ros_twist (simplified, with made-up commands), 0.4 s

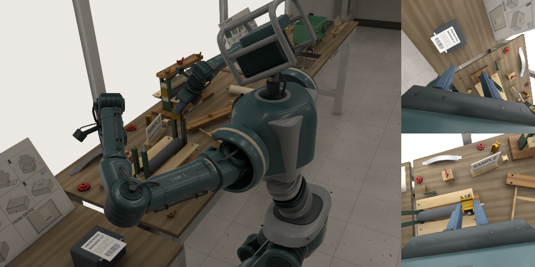R 463 -150 244, 55 1 -84, 1 -100 0, 25. L 395 318 307, 24 0 -97, 75 -64 19, 58. Base. Camera -367 1016 986, 46 -72 -51, -86 -51 -5

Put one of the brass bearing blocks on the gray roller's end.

right_twist: {linear: {x: 0.001, y: -0.004, z: -0.034}, angular: {x: 0.00, y: 0.00, z: 0.00}}
right_gripper: {position: 0.000}
left_twist: {linear: {x: 0.000, y: 0.000, z: 0.000}, angular: {x: 0.00, y: 0.00, z: 0.00}}
left_gripper: {position: 0.058}
cmd_vel: {linear: {x: 0.000, y: 0.000}, angular: {z: 0.000}}
